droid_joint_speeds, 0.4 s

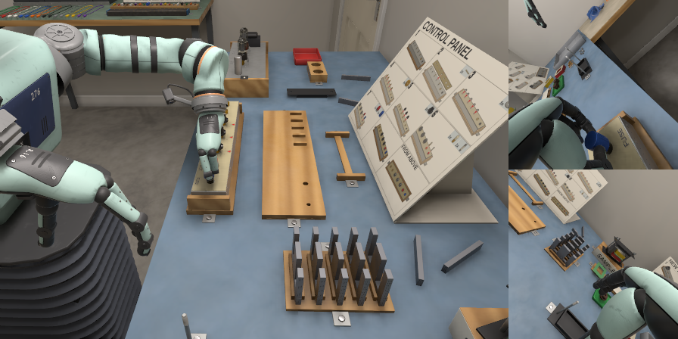R joints 57 140 -26 134 131 -58 52, 397 -331 196, -1 0 -100, 100 0 -1, 81, tips 13 -10 103, 18 89 104, 3 90 105. L joints 86 41 -54 108 106 -79 23, 467 -39 57, 1 -2 -100, -16 99 -2, 7, tips 15 -24 90, 15 -52 92, 6 -37 56. Torso joints 153. Base. Camera 563 -573 457, -2 81 -59, 100 1 -1

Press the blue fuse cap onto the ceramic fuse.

[0.00, 0.00, 0.00, 0.00, 0.00, 0.00, 0.00, 0.00, 0.000, 0.000, 0.000, 0.000, 0.000, 0.000, 0.000, 0.000, 0.000, -0.03, -0.01, -0.01, 0.00, -0.03, 0.02, -0.01, 0.95, 0.000, 0.000, 0.000, 0.000, 0.000, 0.000, 0.000, 0.000, 0.000, 0.000, 0.000, 0.000, 0.000]
